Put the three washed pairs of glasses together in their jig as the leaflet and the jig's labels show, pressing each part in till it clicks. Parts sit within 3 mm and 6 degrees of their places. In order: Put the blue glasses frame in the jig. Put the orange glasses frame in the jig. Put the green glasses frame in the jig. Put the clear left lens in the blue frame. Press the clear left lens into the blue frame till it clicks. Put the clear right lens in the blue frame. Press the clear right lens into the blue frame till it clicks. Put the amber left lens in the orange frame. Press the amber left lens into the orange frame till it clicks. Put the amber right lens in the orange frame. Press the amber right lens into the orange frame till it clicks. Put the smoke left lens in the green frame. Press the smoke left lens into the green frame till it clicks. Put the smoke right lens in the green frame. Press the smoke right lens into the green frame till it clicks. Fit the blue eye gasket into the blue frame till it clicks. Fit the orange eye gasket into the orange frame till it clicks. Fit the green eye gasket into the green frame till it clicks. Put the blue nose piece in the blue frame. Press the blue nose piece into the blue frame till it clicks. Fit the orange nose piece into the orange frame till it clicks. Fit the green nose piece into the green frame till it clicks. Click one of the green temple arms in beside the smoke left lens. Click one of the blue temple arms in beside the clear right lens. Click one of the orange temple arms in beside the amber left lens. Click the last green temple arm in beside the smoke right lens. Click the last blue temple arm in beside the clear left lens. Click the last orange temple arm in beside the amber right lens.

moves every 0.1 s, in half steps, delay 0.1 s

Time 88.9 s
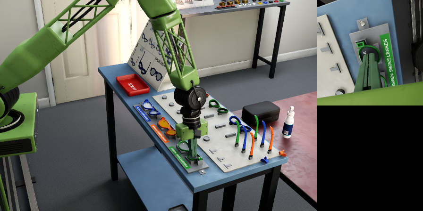C529 R533713524509598482409501458000e481545538

R500508500
R500506500
hold
hold
R502490501500502502500
R503474505502502501500
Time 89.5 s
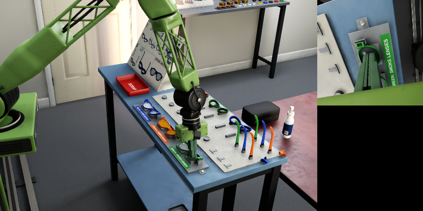C529 R533713524509598482409500458000e481545538

R515460521505500503500
R528454539507500502540
R545460559509500504540
R554468571509500504540
R563478579510500506538
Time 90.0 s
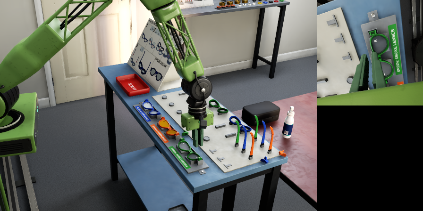C529 R541703534506599488409500458023e478541544

R561482582512500505500
R563486583514498505500
R563490583514500505500
R563492583514500505500
R563494583514500505500
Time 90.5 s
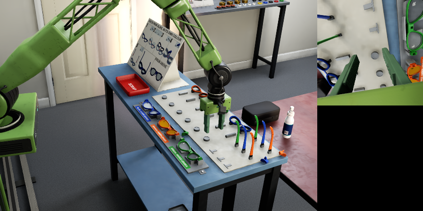C529 R558699557501600499409500458054e483548554

R563496583514500505500
R563500583514500505500
R563502581512500505500
R561508580511500503500
R554516569511500503500
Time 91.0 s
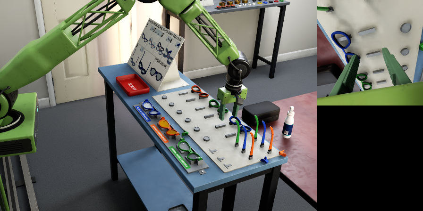C529 R573698577495600509409500458054e490558562

R542522556511500503500
R527526537509500504500
R515526519507500502500
R506522507
R502518501502500500500
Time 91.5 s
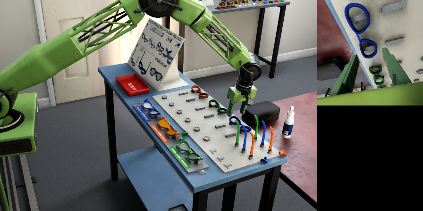C529 R583704591492598517409500458054e498571567

R500512500
R500508498
R498504499
hold
hold
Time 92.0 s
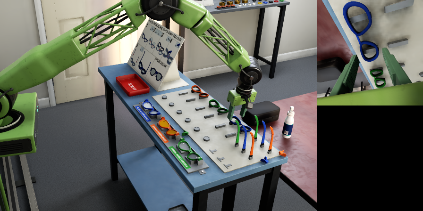C529 R583706591492598518409500458054e499572566

hold
R501514504
R501528506
R499530506
R499516504
R500506502
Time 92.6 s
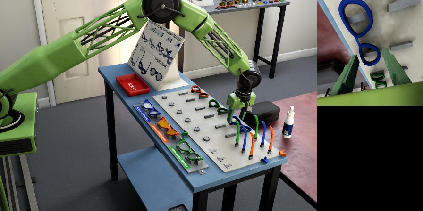C529 R583711592492598518409500458054e500575567

R500504500
hold
R500498500500500500482
R500500500
hold
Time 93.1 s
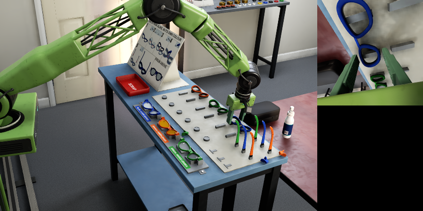C529 R583712592492598518409500458048e500576567

hold
hold
hold
R496486501500500500490
R489470505
R464464513
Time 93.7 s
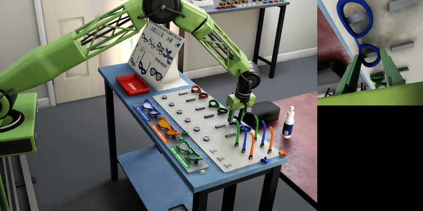C529 R582710592492598518409500458043e499573567

R439470521
R416478527
R404482529
R399486533
R399488533
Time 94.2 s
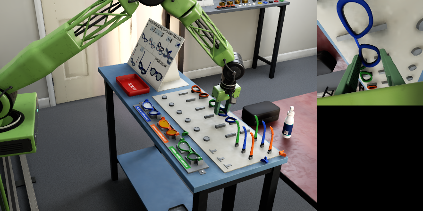C529 R563703598492598518409501458043e487556572

R397490533
R399492533
R399492535
R399496533
R397496533
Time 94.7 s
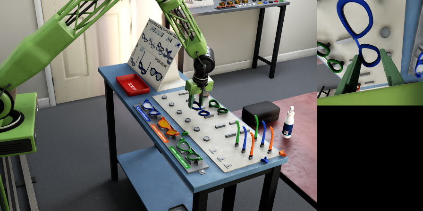C529 R535701608492598518409501458043e475543580

R397496533
R397498533
R399498533
R399500533
R401502532
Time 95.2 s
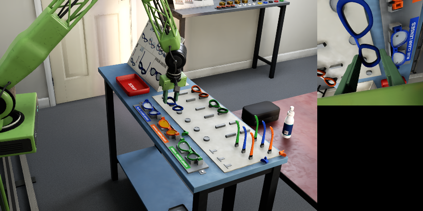C529 R507701617492598518409500458043e463534588

R412506529
R426510524
R448514517
R467516510
R485518506
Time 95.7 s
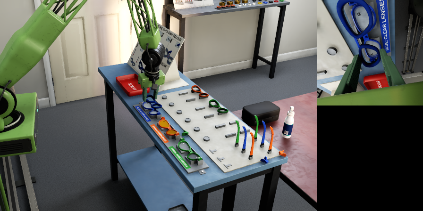C529 R487703623492598518409500458043e457532596

R494516501
R500512500
R502508500
hold
R500502500
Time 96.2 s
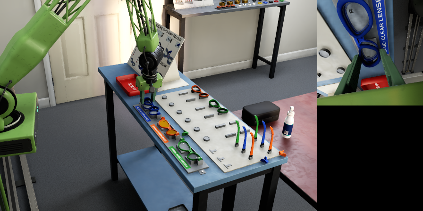C529 R486706623492598518409500458043e459534597

hold
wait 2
R500502502
R500506502
R500508502
R500510500
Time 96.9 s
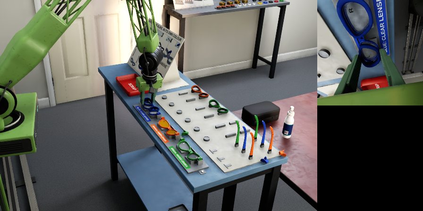C529 R486707624492598518409500458043e460535597

R500510500
R500512500
R500510500
hold
hold
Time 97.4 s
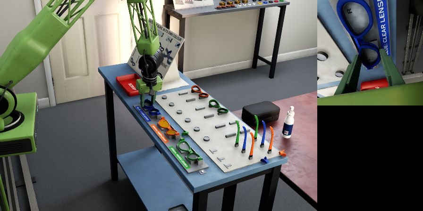C529 R486710624492598518409500458043e462537598

hold
R500502500500500500515
R500502500500500500509
hold
hold
